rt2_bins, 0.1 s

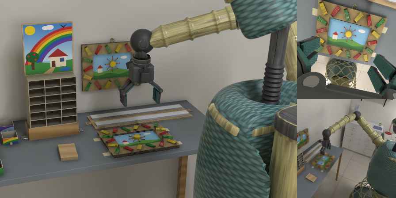R 713 -17 946, 0 1 -100, -18 -98 -1, 112. Base. Camera -745 789 1641, 80 -46 -38, -49 -87 4

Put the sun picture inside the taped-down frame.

0 123 129 147 128 128 128 0 128 128 128
